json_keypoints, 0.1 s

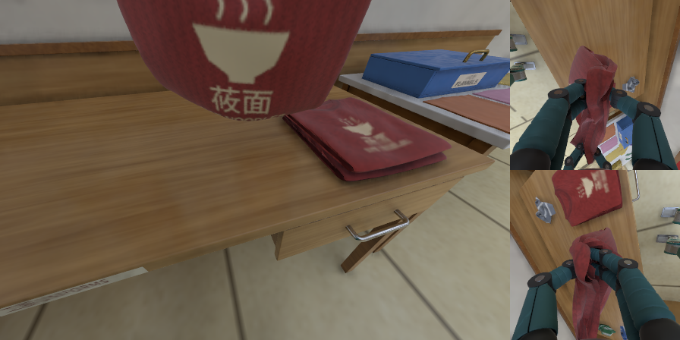R 396 -92 1194, 42 0 -91, -91 -1 -42, 0, tips 0 -21 143, 12 -4 145, -12 -6 143. L 402 89 1223, 41 0 -91, 91 -1 41, 3, tips 0 20 144, 12 -1 146, -12 0 145. Base. Head 0 42. Camera 192 -1 1050, 74 0 -67, 0 -100 0
{"right": {"points": [345.1, -91.3, 1303.3, 404.6, -91.7, 1198.6, 386.5, -91.9, 1190.2], "thumb": [0.0, -20.6, 143.4], "index": [11.5, -4.1, 144.6], "middle": [-11.5, -5.9, 143.1]}, "left": {"points": [351.8, 88.8, 1332.2, 412.1, 88.4, 1227.8, 391.1, 88.7, 1218.2], "thumb": [0.0, 19.9, 144.2], "index": [11.5, -0.8, 145.7], "middle": [-11.5, 0.3, 145.3]}, "base": [0.0, 0.0, 0.000], "head": [-0.001, 0.733]}

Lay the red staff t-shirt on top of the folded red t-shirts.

{"right": {"points": [344.3, -91.0, 1303.9, 403.9, -91.4, 1199.3, 385.8, -91.6, 1190.8], "thumb": [0.0, 0.9, 133.9], "index": [11.5, -19.2, 134.8], "middle": [-11.5, -18.7, 135.1]}, "left": {"points": [351.3, 89.4, 1332.7, 410.3, 89.1, 1227.7, 392.1, 89.2, 1219.4], "thumb": [0.0, -4.1, 132.9], "index": [11.5, 18.2, 134.7], "middle": [-11.5, 18.1, 135.1]}, "base": [8.5, -35.3, 0.024]}
